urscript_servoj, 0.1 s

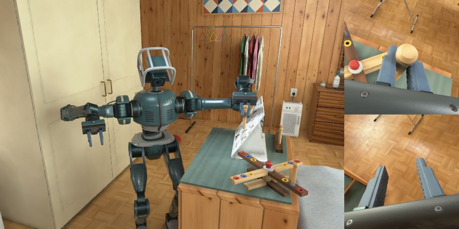R joints 103 104 -83 136 -105 58 33, 415 -379 1024, 81 7 -58, 8 -100 0, 41. L joints 98 52 -60 81 -95 72 5, 624 284 1167, 74 -35 -57, -43 -91 0, 15. Torso joints 291. Base. Camera 1631 -343 1544, -91 26 -31, 27 96 -1
servoj([1.8010, 1.8122, -1.4418, 2.3709, -1.8342, 1.0188, 0.5787]) # right
rq_move(159) # right
servoj([1.7158, 0.9036, -1.0478, 1.4151, -1.6586, 1.2507, 0.0798]) # left
rq_move(221) # left
set_torso([0.291])
set_base([0.000, 0.000, 0.0000])

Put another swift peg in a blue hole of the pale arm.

servoj([1.6654, 0.8167, -1.0834, 1.3063, -1.7298, 1.1613, 0.0702]) # left
rq_move(255) # left
